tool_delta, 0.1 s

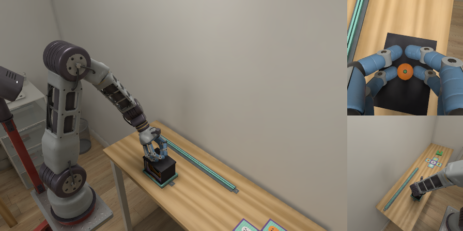R -61 816 816, 49 81 -32, -56 0 -83, 3, tips 18 -11 143, 18 8 142, -18 19 145, -18 -19 145. Camera 1767, 0 58 81, 100 1 0

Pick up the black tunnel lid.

R499500499499501501500t500500500i500500500m500488496r500513496
